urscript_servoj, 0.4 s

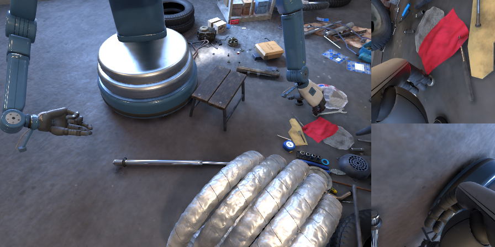R joints 2 33 -13 71 87 -94 130, 479 -297 188, 25 93 -26, -82 7 -56, 25, tips 21 43 176, 34 89 178, 9 90 178, -14 57 94, -30 55 84. L joints 24 56 -88 43 31 -30 81, 362 875 33, -43 22 -88, -70 -69 16, 136, tips 21 16 175, 31 -153 175, 6 -149 178, -18 -149 173, -39 -142 148. Torso joints 23. Camera 1190 78 1002, -64 8 -77, 15 99 -3
servoj([0.0303, 0.5781, -0.2260, 1.2317, 1.5184, -1.6448, 2.2715]) # right
rq_move(209) # right
set_thumb([0.021, 0.043, 0.176]) # right
set_index([0.034, 0.089, 0.178]) # right
set_middle([0.009, 0.090, 0.178]) # right
set_ring([-0.014, 0.057, 0.094]) # right
set_little([-0.030, 0.055, 0.084]) # right
servoj([0.4213, 0.9748, -1.5440, 0.7575, 0.5451, -0.5173, 1.4144]) # left
rq_move(0) # left
set_thumb([0.021, 0.016, 0.175]) # left
set_index([0.031, -0.153, 0.175]) # left
set_middle([0.006, -0.149, 0.178]) # left
set_ring([-0.018, -0.149, 0.173]) # left
set_little([-0.039, -0.142, 0.148]) # left
set_torso([0.023])

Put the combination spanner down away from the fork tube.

servoj([0.0292, 0.5788, -0.2250, 1.2329, 1.5194, -1.6450, 2.2715]) # right
rq_move(208) # right
set_index([0.033, 0.089, 0.178]) # right
servoj([0.4520, 1.0208, -1.5801, 0.8326, 0.5677, -0.5528, 1.4172]) # left
set_index([0.030, -0.159, 0.172]) # left
set_middle([0.006, -0.150, 0.178]) # left
set_ring([-0.018, -0.150, 0.173]) # left
set_little([-0.040, -0.147, 0.146]) # left
